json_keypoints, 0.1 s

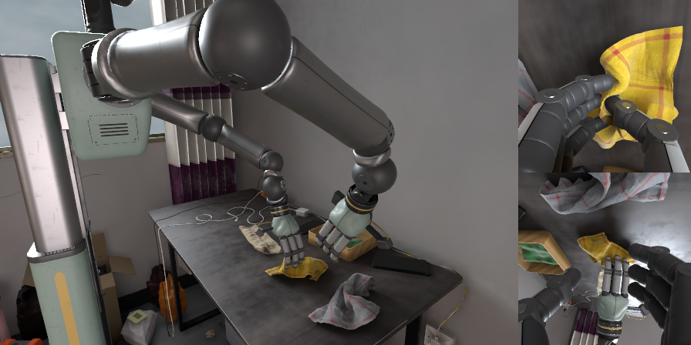R 494 -397 923, 13 50 -86, -97 -11 -21, 48, tips 0 -34 145, 23 32 147, 0 32 146, -23 32 147. L 479 -213 783, 6 -32 -95, 13 94 -31, 0, tips 0 8 146, 23 -1 145, 0 -9 148, -23 2 145. Base. Camera 52 -872 1255, 43 87 -23, 89 -45 -4
{"right": {"points": [478.5, -456.3, 1026.0, 526.7, -393.1, 929.9, 460.8, -400.4, 915.9], "thumb": [0.0, -33.9, 145.2], "index": [23.0, 32.2, 146.8], "middle": [0.0, 31.7, 146.5], "ring": [-23.0, 31.7, 146.9]}, "left": {"points": [471.7, -174.8, 896.3, 480.2, -203.8, 779.7, 477.6, -222.6, 785.9], "thumb": [0.0, 8.3, 145.6], "index": [23.0, -0.8, 144.6], "middle": [0.0, -8.5, 148.3], "ring": [-23.0, 2.1, 144.9]}, "base": [0.0, 0.0, 0.000]}

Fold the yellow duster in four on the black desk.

{"right": {"points": [478.1, -459.7, 1021.5, 523.7, -392.7, 927.2, 460.4, -399.9, 914.0], "thumb": [0.0, -31.9, 144.7], "index": [23.0, 30.6, 146.3], "middle": [0.0, 30.4, 146.4], "ring": [-23.0, 30.2, 146.4]}, "left": {"points": [472.5, -174.5, 915.9, 480.6, -201.8, 798.9, 477.7, -220.7, 804.8], "thumb": [0.0, -1.9, 140.9], "index": [23.0, -0.4, 144.4], "middle": [0.0, 1.8, 144.1], "ring": [-23.0, 3.0, 144.5]}, "base": [0.2, 0.0, 0.000]}
